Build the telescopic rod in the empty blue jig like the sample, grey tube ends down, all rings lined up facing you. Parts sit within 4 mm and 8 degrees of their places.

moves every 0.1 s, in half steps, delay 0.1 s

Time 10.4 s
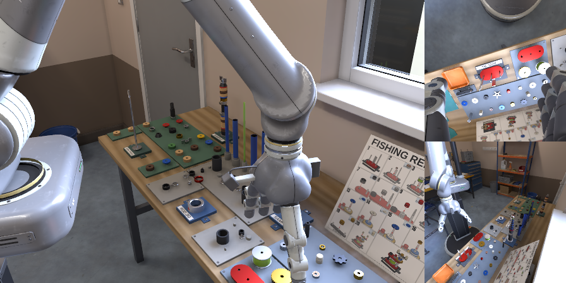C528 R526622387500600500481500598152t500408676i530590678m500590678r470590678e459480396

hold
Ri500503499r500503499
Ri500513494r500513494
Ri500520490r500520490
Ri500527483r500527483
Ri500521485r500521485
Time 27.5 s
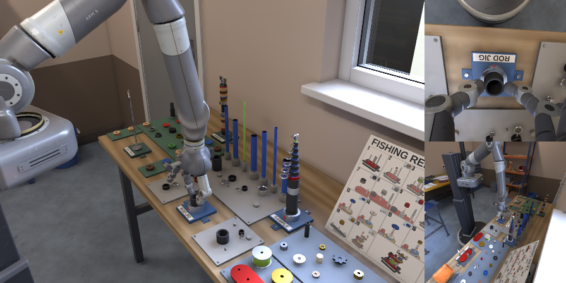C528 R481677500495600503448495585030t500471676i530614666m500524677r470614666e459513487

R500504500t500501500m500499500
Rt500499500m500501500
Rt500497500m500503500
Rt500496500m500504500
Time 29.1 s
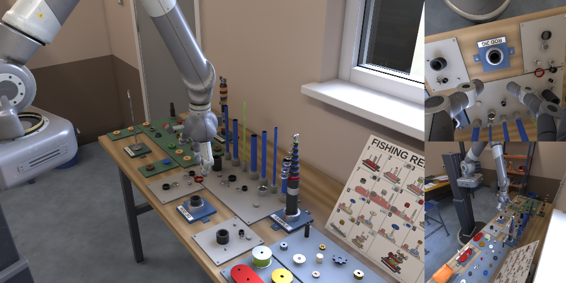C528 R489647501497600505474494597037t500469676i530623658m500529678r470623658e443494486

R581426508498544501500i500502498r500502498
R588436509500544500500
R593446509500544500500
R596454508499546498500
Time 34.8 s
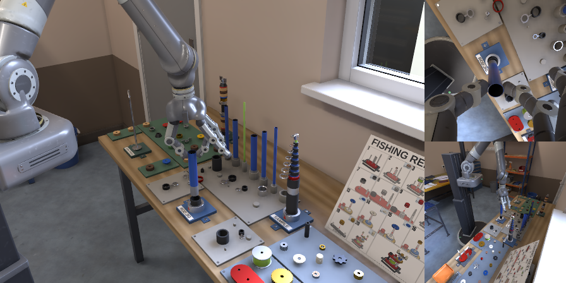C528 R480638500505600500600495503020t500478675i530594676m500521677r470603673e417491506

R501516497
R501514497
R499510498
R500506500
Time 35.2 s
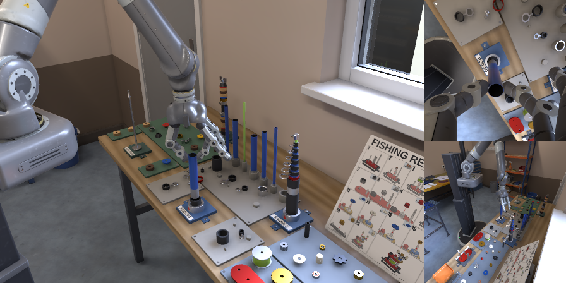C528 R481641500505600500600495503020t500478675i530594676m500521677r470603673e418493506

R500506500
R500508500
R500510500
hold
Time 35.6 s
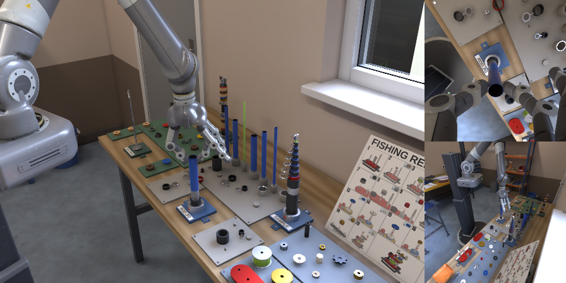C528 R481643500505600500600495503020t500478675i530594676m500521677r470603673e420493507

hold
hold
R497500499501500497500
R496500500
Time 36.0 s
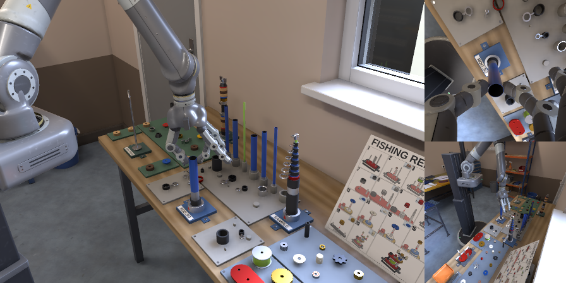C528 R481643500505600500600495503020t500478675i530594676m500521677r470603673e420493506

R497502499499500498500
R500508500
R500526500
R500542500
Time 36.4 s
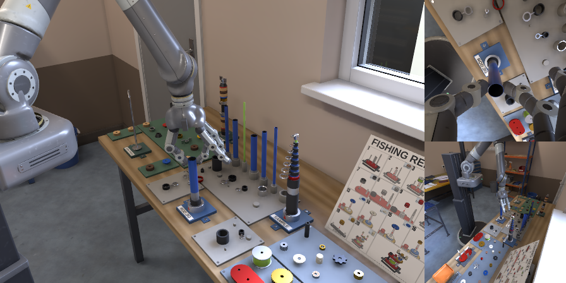C528 R480644500506600500600494503020t500478675i530594676m500521677r470603673e420494507

R500534500
R501516502t500507498m500490497r500504498
Rt500502499m500496499r500501499
Rt500499500m500501500r500499500
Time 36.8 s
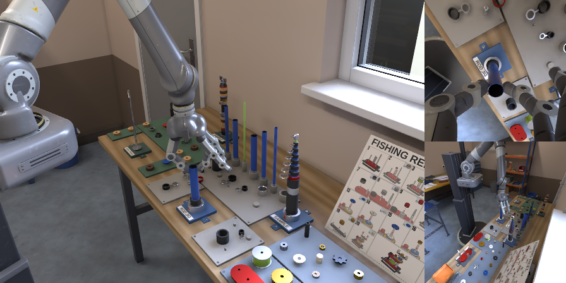C528 R480651500506600500600494503020t500478675i530594676m500521677r470605672e425498508

Rt500498500m500502500
Rt500497500m500503500
Rt500495500m500504500r500501500
Rt500494500i500514493m500505500r500511493
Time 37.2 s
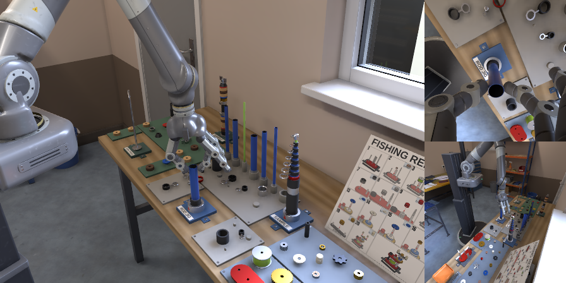C528 R480651500506600500600494503025t500476675i530594676m500524678r470603673e425498508

Ri500517491r500515490
Ri500520488m500501500r500513490
R499486498t500493500i500514490m500506500r500508494
R500464500i500511492r500505496
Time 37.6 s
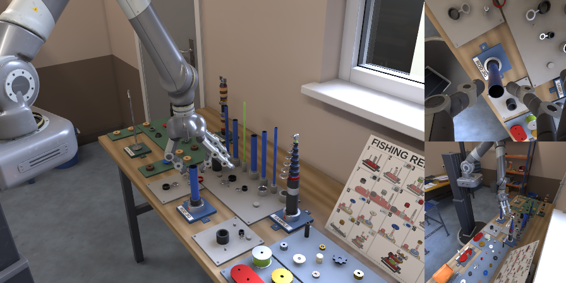C528 R480651500506600500600494503035t500470675i530611667m500528678r470614666e425498508

R506466522503506501500i500508494r500505496
R517488556507518501500r500505496
R527512580511528499500i500503497r500505496e493532537
R529528590514534498500r500505496
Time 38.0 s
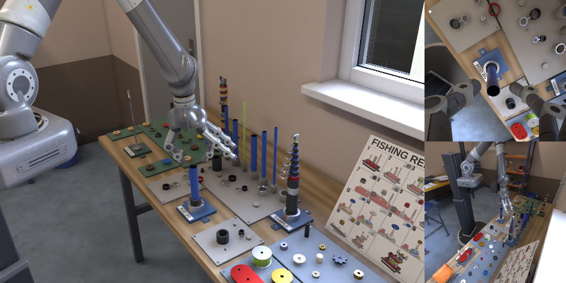C528 R482645506506600502600494496046t500464675i530623659m500534678r470620661e421496509

R527534589516538497500
R527534587516542497500
R526534587517542494500i500501500r500502498
R524536588518542491500
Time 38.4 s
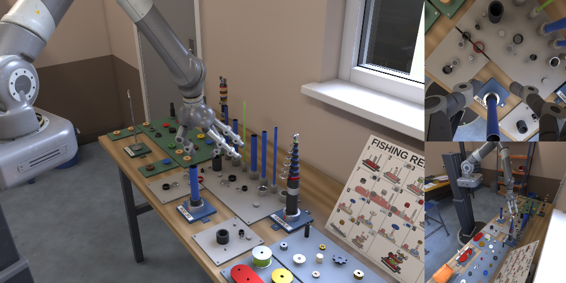C528 R488652525509599511594495467047t500464675i530624657m500534678r470623659e421506518

R525538586518542491500
R525540586515542491500e486554540
R523540582513536490500r500503497e480558542
R521540577511530490500e482556537
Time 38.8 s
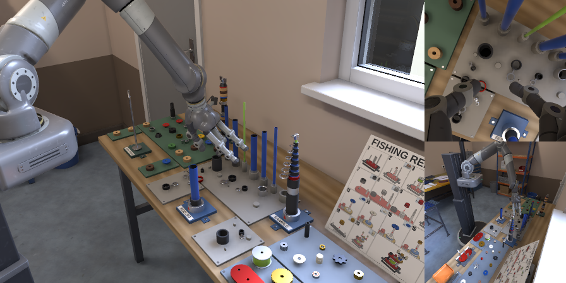C528 R494661545519597518578496438047t500464675i530625657m500534678r470623659e419517526

R516536559509522491500e489548527
R511530537506514495500
R505518520505508496500
R503508505
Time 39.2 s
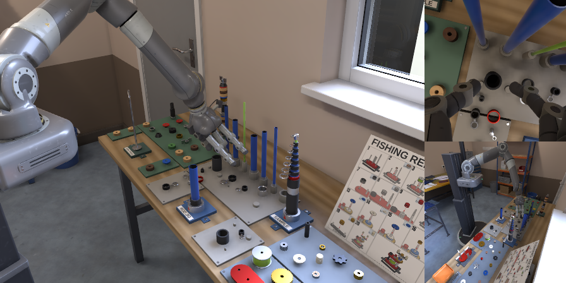C528 R498669558528594519565496424047t500464675i530625657m500534678r470622659e416528533

hold
R502498499500500500500
hold
hold
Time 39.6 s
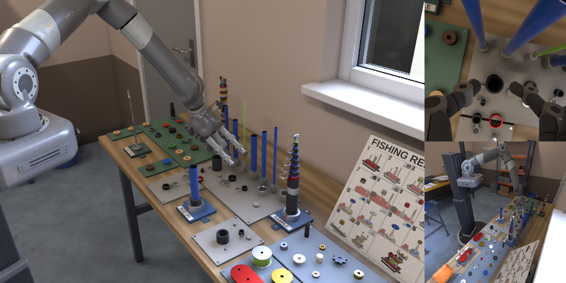C528 R498669559529594519565496424047t500464675i530625657m500534678r470622659e416528533

R500504500
R500516500
R499528498
R499532498
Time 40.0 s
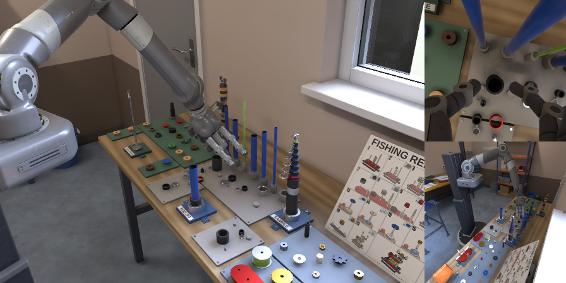C528 R498672559529594519565496424047t500464675i530625657m500534678r470622659e417531533

R500530500t500503500m500496500r500502498
R500520500t500511500m500489500
R500510500t500501500i500499501m500498500r500501499
Rt500501500i500499500m500499500r500503497
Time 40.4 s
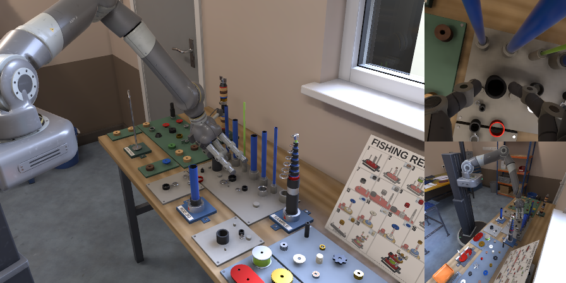C528 R498677559529594519565496424039t500467675i530625657m500530678r470622660e419534534

Rt500504500m500496500
Rt500504500i500501499m500496500
Rt500504500m500496500
Rt500501500i500504496m500497499r500503497
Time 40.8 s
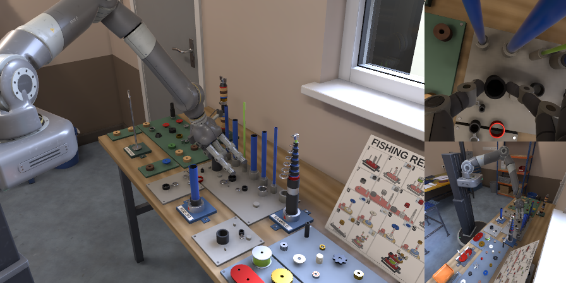C528 R498678559529594519565496424033t500471676i530620661m500527678r470621660e419534534

Ri500501499r500501499
Rt500502500i500499500m500496499
Rr500500499
R499498498
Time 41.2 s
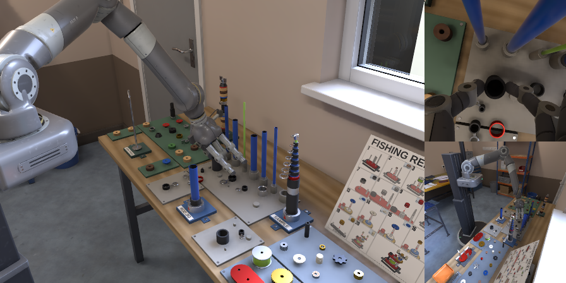C528 R498678559529594519565496424032t500471676i530618663m500526678r470619662e419534534

R497482493500494500500i500503498r500501499
R493464486500488500500
R482454471500478500500
R467454458500468500500
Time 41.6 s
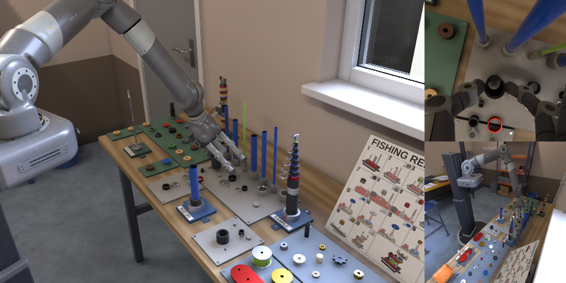C528 R497674557528594521568496427031t500471676i530618663m500526678r470615665e419530532

R456454452501458502500
R447452452499450503500
R442452452498446501500e494442468
R443454449500444500500
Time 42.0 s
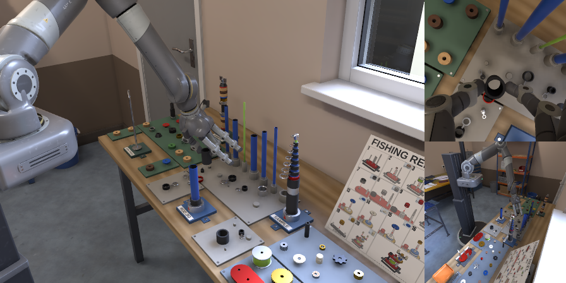C528 R486661546519594529590496456031t500471676i530619662m500526678r470615665e418512524

R453456447499442503500
R465456444499440503500
R478456440499438503500
R492456435499438503500
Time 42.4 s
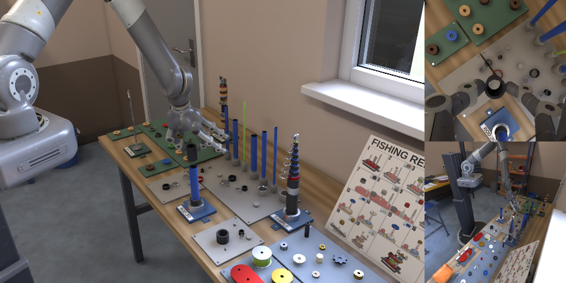C528 R477653536507594534600495493031t500471676i530619662m500525678r470615665e420503516

R508456432499440503500
R520456429499440503500
R527456425498442501500
R530458422498446501500e530488460
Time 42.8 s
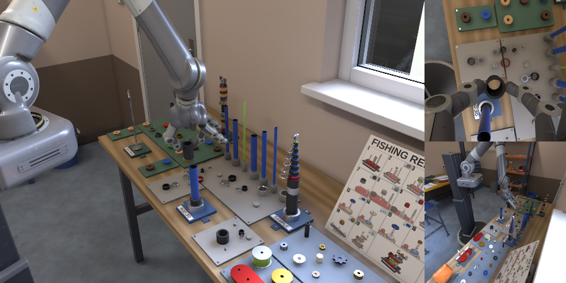C528 R477641520489594533590495544031t500471676i530620662m500525678r470615665e430495501

R526460424498452501500
R517462428497456504500
R509472440498466501500
R501488455498478501500
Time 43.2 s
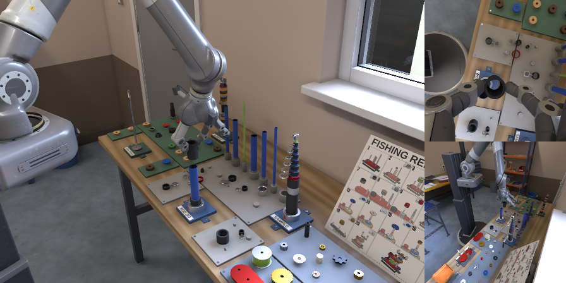C528 R481633506479594528572495570031t500471676i530620662m500525678r470615665e433492495

R497498475498488501500
hold
R502500499
R502500499498500501500
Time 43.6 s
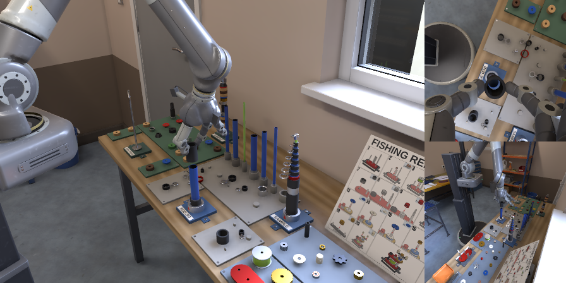C528 R481632499476594525563496577031t500471676i530620662m500525678r470615665e435491492

hold
hold
R500506500
R502518499499500503500
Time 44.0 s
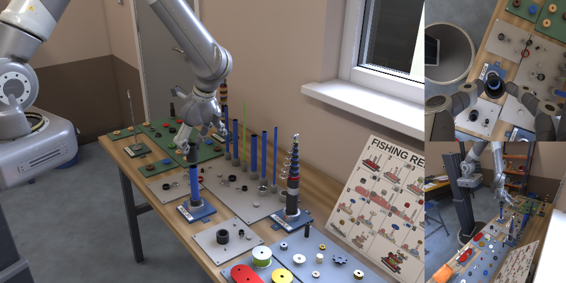C528 R481632499476594524563496577031t500471676i530620662m500525678r470615665e435492492

R502522499
R502520499499500503500
R500512500
R499508498
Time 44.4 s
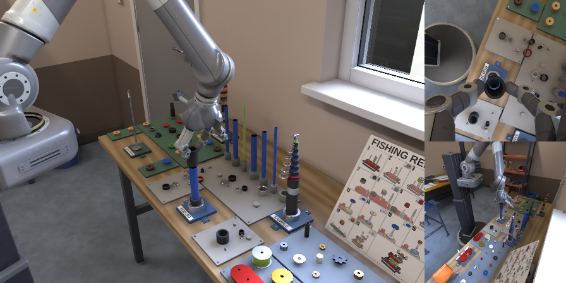C528 R482636499474594524563498577031t500471676i530620662m500525678r470615665e438495493

R500508500
R500508500
R500506500
R500506500
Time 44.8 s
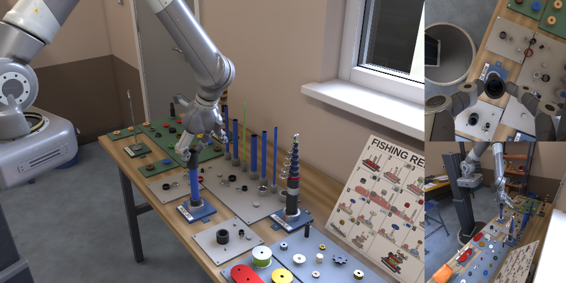C528 R481638499474594524563498577031t500471676i530620662m500525678r470615665e439496494

R500506500
hold
hold
hold
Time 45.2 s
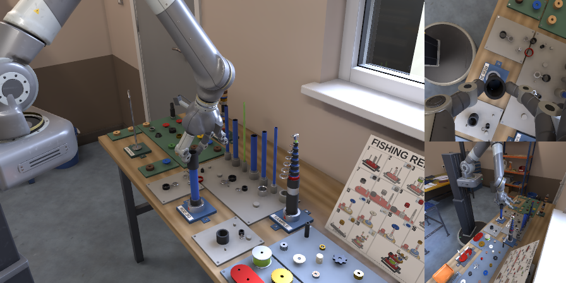C528 R481639499474594524563498577031t500471676i530620662m500525678r470615665e439496494

R500502500t500508497m500489497
R500506500t500518493i500498502m500475490r500502498
R500512500t500527489i500495504m500462482r500499500
R500518500t500527489i500493506m500461481r500497502
R497530499i500493505m500461481r500498502e511520515
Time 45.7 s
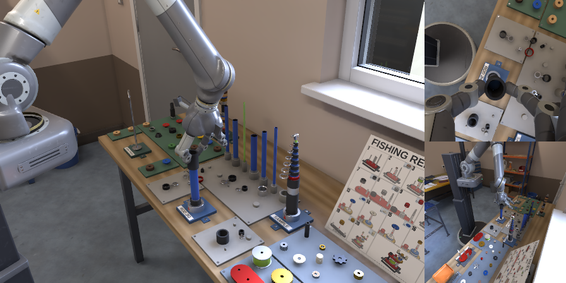C528 R481640499474594524564498577026t500474674i530616665m500524677r470611668e440497494

R497542499i500495504r500499500
R499548503i500495503m500460481
R500550500r500498501
R500550500i500499501r500493504
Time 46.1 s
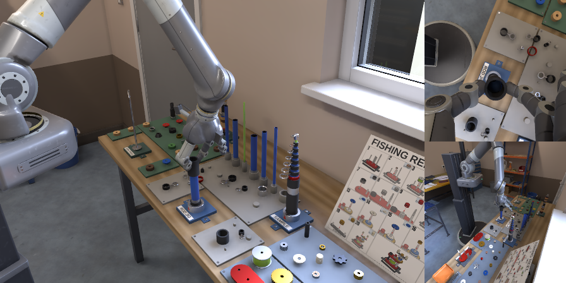C528 R481648499474594524564498577027t500474674i530604673m500524677r470608670e444503497

R498550501
R498550501
R497550499499500498500r500495502
R498550501
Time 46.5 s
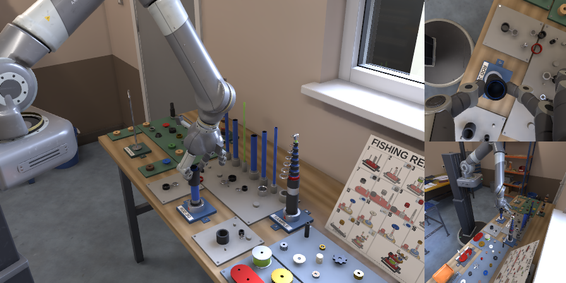C528 R481655499474594524564498577028t500474674i530606672m500525677r470602673e448507498

R500550500m500459480r500496502
R500546500r500496502
R498538501
R498532501
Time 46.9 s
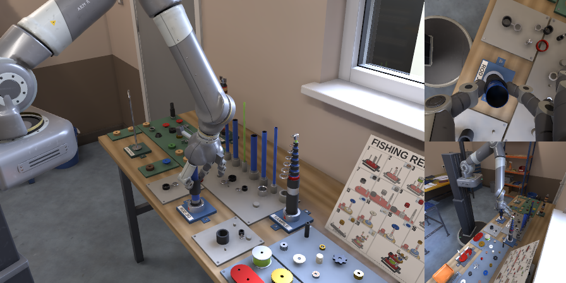C528 R481663499474594524564498577028t500474674i530606671m500525677r470596676e452513499

R500526500e509522509
R500524500
R498522501
hold
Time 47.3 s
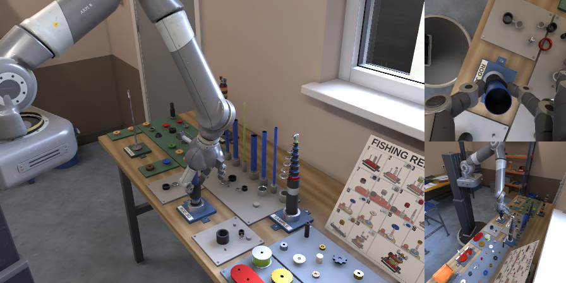C528 R481667499474594524564498577028t500474674i530606671m500525677r470595676e453516500

hold
hold
R498522501
R498532501
R498528501
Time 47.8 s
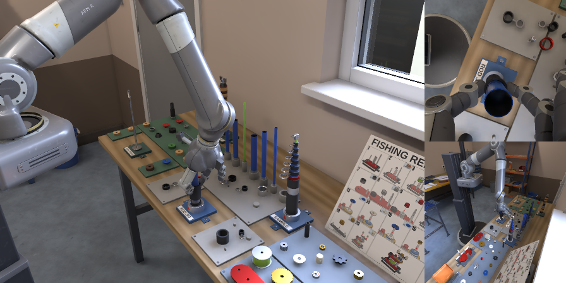C528 R481668499475594524564498577028t500474674i530606671m500525677r470595676e454517500

hold
hold
hold
R500504500t500513496i500501499m500478493
R500498500t500499500i500501500m500499500
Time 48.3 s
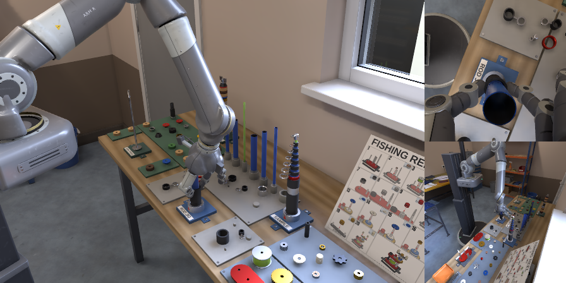C528 R481670499475594524564498577028t500474674i530606671m500525677r470595676e455519500

R497498499t500499500i500501500m500501500
Rt500498500m500502500
R500500500t500497500m500502500
Rt500494500i500505497m500505500r500508496
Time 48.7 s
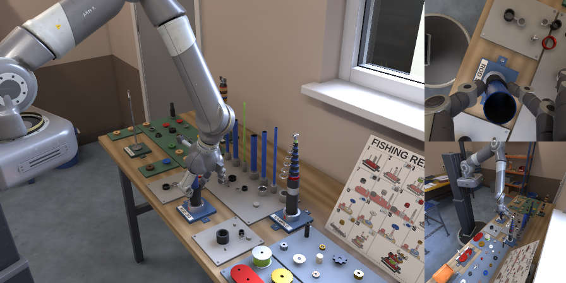C528 R481669499475594524564498577033t500471675i530607671m500528678r470595676e455518500

Rt500493500i500507495m500506500r500517491
Rt500495501i500513490r500520488
Ri500512490r500519487
Ri500510492
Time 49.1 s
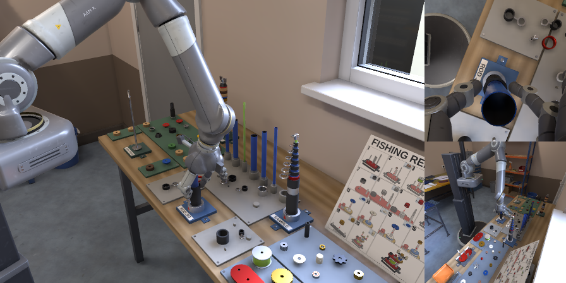C528 R481670499475594523564498577045t500465675i530613667m500533678r470610668e455518500

R500494500i500507494r500508493
R503476501499496498500r500504496
R513460499496488495500t500501500m500499500r500503497
R541462494492472488500t500506499i500500499m500491498r500502498
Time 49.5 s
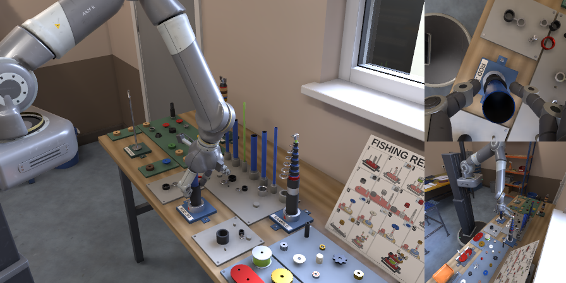C528 R482667499475594523563498578047t500464676i530623659m500534678r470621661e453516500

R568474490490460483500t500501500i500503497m500498500r500504496
R580490482491456480500i500505496m500501501r500505496e498512514
R582504477492452477500i500505496
R579514480493448475500
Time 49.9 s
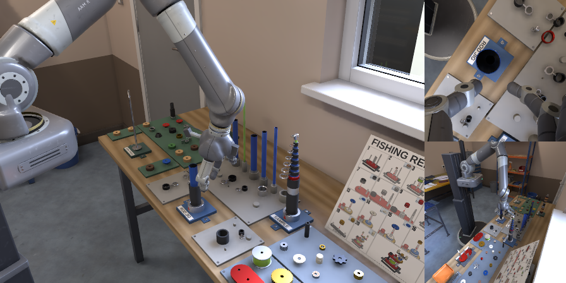C528 R495661496482598511539497592041t500466676i530621660m500531678r470620661e450514502

R576516488495448471500
R569518505500446471500i500501499
R561520522502444471500
R556522540503446470500
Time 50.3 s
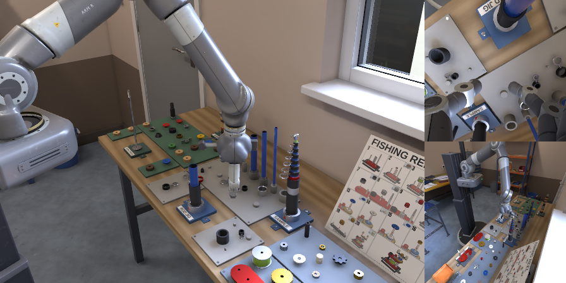C528 R514665495501600504493496600044t500465676i530623658m500532678r470623659e455517498

R552524555507448472500
R548526564510450475500
R546526565511452477500
R545528558513458481500
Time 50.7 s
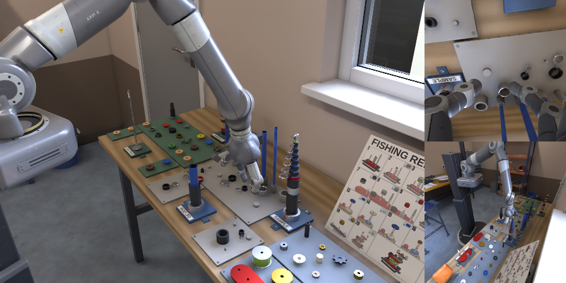C528 R524670505515598511458496591044t500465676i530623658m500532678r470623659e460519492

R542528547512466483500
R532524529510476489500
R520518515508486494500
R507510506505494497500
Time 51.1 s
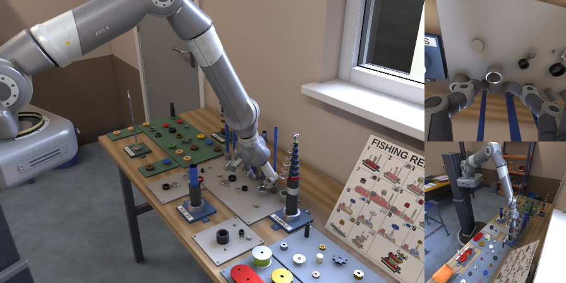C528 R534676516522595524434497575044t500465676i530623658m500532678r470623658e471527479

R501504502
R498500501502500499500
R498500501
hold
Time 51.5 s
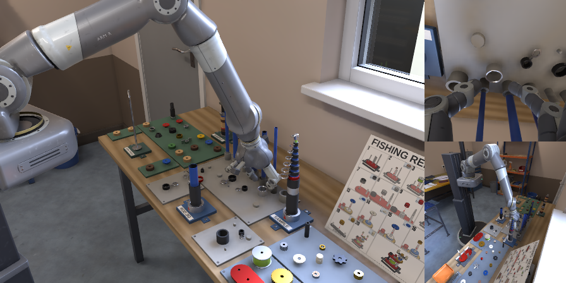C528 R534677516523594526433496574044t500465676i530623658m500532678r470623658e472528477

R502504499e505504491
R500516500e509514487
R500526500e512522488
R500528500
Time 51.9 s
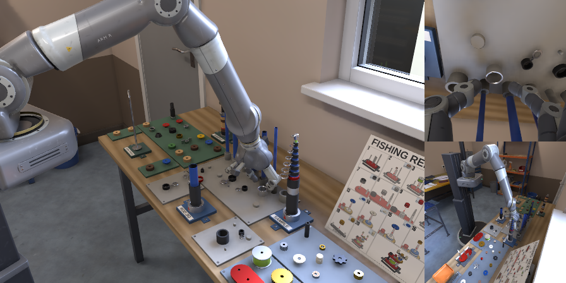C528 R535678516523594526433496574044t500465676i530623658m500532678r470623658e473529475

R500524500t500505500m500494500
R498516501
R500508500t500505500m500494500
Rt500505500m500494500
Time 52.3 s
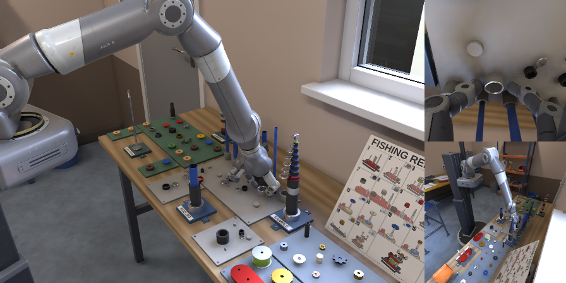C528 R534684516523594526433496574037t500468676i530623658m500528678r470623658e475534474

Rt500505500m500494500
Rt500505500m500494500
Rt500502499i500501499m500495498r500501499
Rt500505498i500498502m500490496r500498501
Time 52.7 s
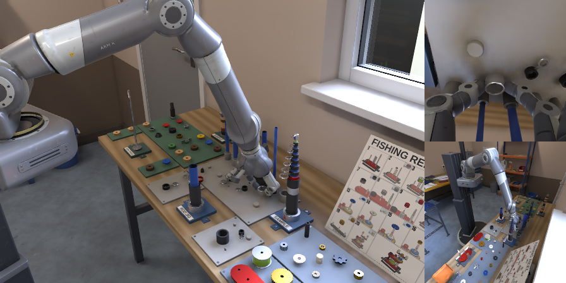C528 R535684516523594526433496574029t500472676i530623658m500524679r470623659e475534474

Rt500509497i500494505m500485494r500494505
Ri500491507r500492506
Rt500510497i500491507m500486495r500493505
R497494499i500494504r500496503
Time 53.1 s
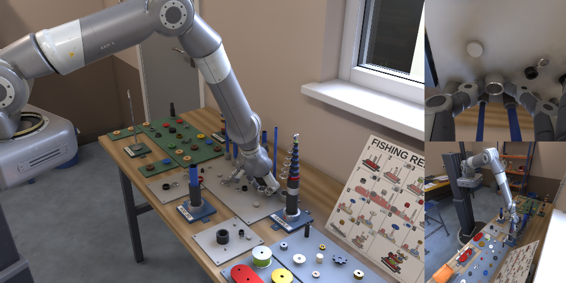C528 R535684516523594526433496574027t500472676i530613667m500523678r470612668e475534474

R490476498i500498502r500499500
R477454493
R448436483
R425426476t500510497i500499501r500503498
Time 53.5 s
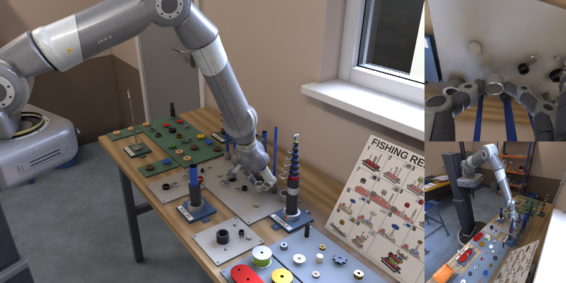C528 R531677515523594526433496574027t500472676i530608670m500523678r470604673e473528473

R412424473i500496502
R408424473
R408424473
R407424471i500496502
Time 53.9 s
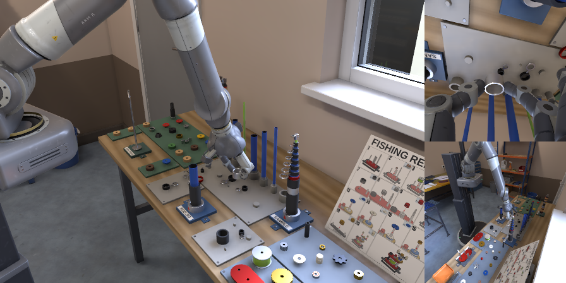C528 R511660509524594526433496574027t500472676i530604672m500523678r470604673e465508464

R407426471i500495502
R408430473
R413438475i500495502
R425452476i500495502
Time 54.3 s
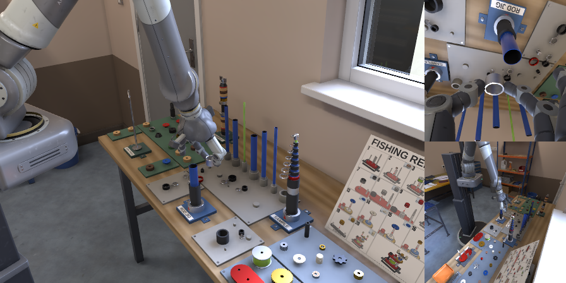C528 R491644503524594526433496574027t500472676i530599674m500523678r470605673e450490456

R446472483
R466490489
R485500496
hold
